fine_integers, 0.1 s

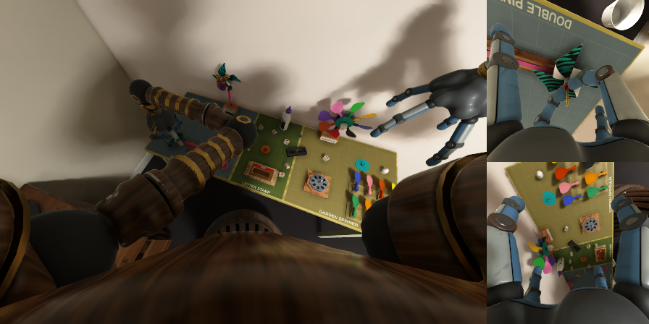R 377 -529 359, 0 1 -100, -8 100 1, 195, tips 0 -110 179, 110 0 179, 0 110 179, -110 0 179. L 614 349 48, 0 0 -100, -65 76 0, 9, tips 0 14 162, 128 0 172, 0 -14 162, -116 0 177. Camera 96 -6 762, 43 -2 -90, -5 -100 0
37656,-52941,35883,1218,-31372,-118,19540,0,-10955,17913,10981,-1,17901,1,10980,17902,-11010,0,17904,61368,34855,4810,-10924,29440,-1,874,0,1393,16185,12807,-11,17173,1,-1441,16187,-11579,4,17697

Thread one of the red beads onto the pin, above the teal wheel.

37653,-52957,35862,1221,-31373,-121,19540,0,-10957,17916,11007,-1,17908,2,11006,17909,-11001,0,17911,61358,34869,4713,-10916,29429,-6,915,0,1493,16185,12956,-10,17140,1,-1541,16187,-11649,4,17645
